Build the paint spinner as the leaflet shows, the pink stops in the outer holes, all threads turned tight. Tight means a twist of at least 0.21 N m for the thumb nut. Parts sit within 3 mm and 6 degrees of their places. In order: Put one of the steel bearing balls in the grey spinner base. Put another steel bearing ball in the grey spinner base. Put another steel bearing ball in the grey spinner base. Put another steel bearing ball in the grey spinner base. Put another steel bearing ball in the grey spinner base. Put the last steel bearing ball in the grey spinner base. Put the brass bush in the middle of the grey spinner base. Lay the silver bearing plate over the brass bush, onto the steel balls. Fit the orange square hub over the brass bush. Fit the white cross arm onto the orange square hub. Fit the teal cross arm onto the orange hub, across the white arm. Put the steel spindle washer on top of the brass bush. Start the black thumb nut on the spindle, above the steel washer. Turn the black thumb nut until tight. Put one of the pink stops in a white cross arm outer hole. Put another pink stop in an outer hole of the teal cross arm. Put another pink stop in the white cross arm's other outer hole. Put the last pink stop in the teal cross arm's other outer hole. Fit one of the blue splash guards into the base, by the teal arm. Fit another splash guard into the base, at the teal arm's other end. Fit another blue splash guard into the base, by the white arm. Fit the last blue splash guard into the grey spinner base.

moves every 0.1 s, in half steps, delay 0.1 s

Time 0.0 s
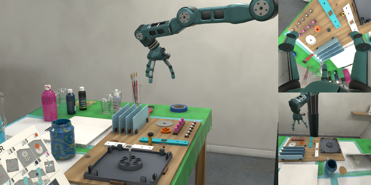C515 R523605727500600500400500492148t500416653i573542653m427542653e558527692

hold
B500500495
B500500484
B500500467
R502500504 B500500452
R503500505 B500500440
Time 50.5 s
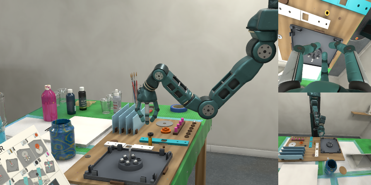C515 R510642667499600500583501445028t500478653i519511652m481511652e575627657

R561502593500524497500
R561504593501524498500
R561506593501524498500
R563508591501524498500
R563510591501524498500
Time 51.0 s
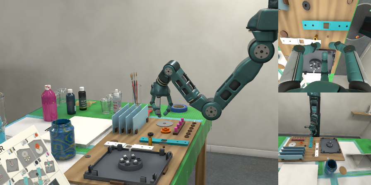C515 R526643692500600499569500428028t500478653i519511652m481511652e584632668

R561514593501524498500
R560516592501524498500
R561518590500524500500
R561520590500524500500
R561522590501524498500
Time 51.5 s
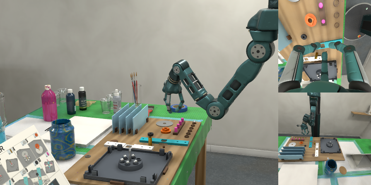C515 R543647717500600499551499414028t500478653i519511652m481511652e593635678

R560524592503524500500
R561526590503524500500
R559530589501522498500
R559534586500522500500
R559536586502522501500
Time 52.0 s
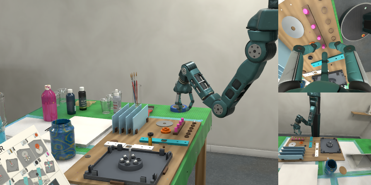C515 R559654741500600500531500405028t500478653i519511652m481511652e601636687

R558542585503522500500
R554550582501522498500
R548560574501520498500
R541568564503516500500
R527566540502510501500
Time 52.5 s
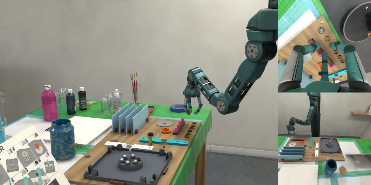C515 R574666763500600499512499401028t500478653i519511652m481511652e608635695

R513560518502506501500
R502544504
R500530500
R498514499
hold
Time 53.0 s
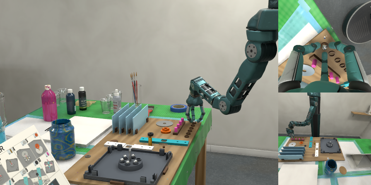C515 R578679769500600500507500400028t500478653i519511652m481511652e610636695

hold
hold
R500502500t500506500i496498500m504498500
hold
Rt500506500i496498500m504498500
Rt500506500i496498500m504497500
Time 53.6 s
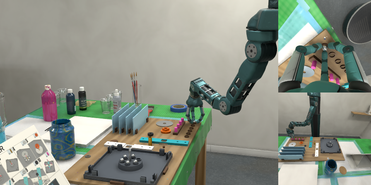C515 R578681769500600500507500400020t500483653i517510652m484509653e610636694

Rt500506500i496498500m504497500
R498496499t500501500i496498500m502499500
R495478493t500504498i496498498m504498498
R491458485500498500500t500507496i492495495m509495495
R479440465500494500500t500511494i488493492m513492492
